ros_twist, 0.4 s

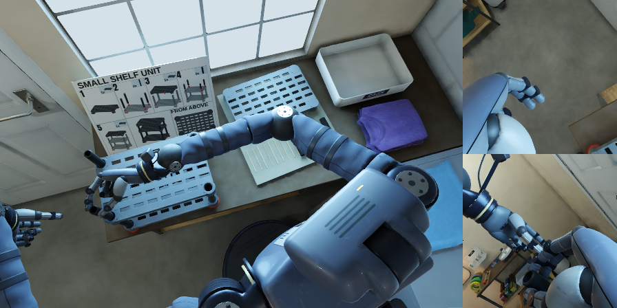R 416 392 1209, -55 83 -13, 84 55 -1, 17, tips 16 31 125, 24 62 125, 7 63 125, -10 43 56, -22 42 51. L 466 530 1166, -11 -46 -88, -20 -86 47, 72, tips 15 -3 124, 24 -90 125, 6 -90 125, -10 -40 66, -21 -39 60. Base. Camera 135 170 1976, 29 -17 -94, -51 -86 0

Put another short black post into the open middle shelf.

right_twist: {linear: {x: -0.001, y: -0.001, z: -0.041}, angular: {x: 0.00, y: 0.00, z: 0.00}}
right_gripper: {position: 0.002}
right_thumb: {thumb_x: 0.000, thumb_y: 0.000, thumb_z: 0.000}
right_index: {index_x: 0.000, index_y: 0.000, index_z: 0.000}
right_middle: {middle_x: 0.000, middle_y: 0.000, middle_z: 0.000}
right_ring: {ring_x: 0.000, ring_y: 0.000, ring_z: 0.000}
right_little: {little_x: 0.000, little_y: 0.000, little_z: 0.000}
left_twist: {linear: {x: 0.000, y: 0.000, z: 0.000}, angular: {x: 0.00, y: 0.00, z: 0.00}}
left_gripper: {position: 0.072}
left_thumb: {thumb_x: 0.000, thumb_y: 0.000, thumb_z: 0.000}
left_index: {index_x: 0.000, index_y: 0.000, index_z: 0.000}
left_middle: {middle_x: 0.000, middle_y: 0.000, middle_z: 0.000}
left_ring: {ring_x: 0.000, ring_y: 0.000, ring_z: 0.000}
left_little: {little_x: 0.000, little_y: 0.000, little_z: 0.000}
cmd_vel: {linear: {x: 0.000, y: 0.000}, angular: {z: 0.000}}
